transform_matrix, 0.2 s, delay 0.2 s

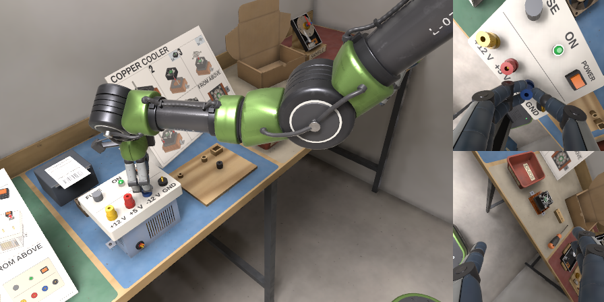R 491 -79 217, 57 14 -81, 80 -30 51, 126, tips 0 -75 146, 12 74 147, -12 74 147. L 581 573 147, -5 4 -100, 85 -52 -7, 6, tips 0 12 145, 12 -11 145, -12 -11 145. Base. Camera -30 727 703, 66 -41 -63, -57 -82 -7
right matrix: 0.169 0.804 0.570 0.491 0.943 -0.301 0.145 -0.079 0.288 0.513 -0.809 0.217; gripper: 0.126; thumb: 0.000 -0.075 0.146; index: 0.012 0.074 0.147; middle: -0.012 0.074 0.147
left matrix: 0.520 0.853 -0.055 0.581 0.854 -0.518 0.042 0.573 0.007 -0.069 -0.998 0.147; gripper: 0.006; thumb: 0.000 0.012 0.145; index: 0.012 -0.011 0.145; middle: -0.012 -0.011 0.145
base: 0.000 0.000 0.000

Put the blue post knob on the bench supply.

right matrix: 0.169 0.804 0.570 0.491 0.943 -0.301 0.144 -0.079 0.287 0.513 -0.809 0.217
left matrix: 0.932 0.363 -0.014 0.579 0.363 -0.930 0.048 0.572 0.005 -0.050 -0.999 0.148; gripper: 0.000; thumb: 0.000 0.000 0.141; index: 0.012 -0.002 0.141; middle: -0.012 -0.006 0.143
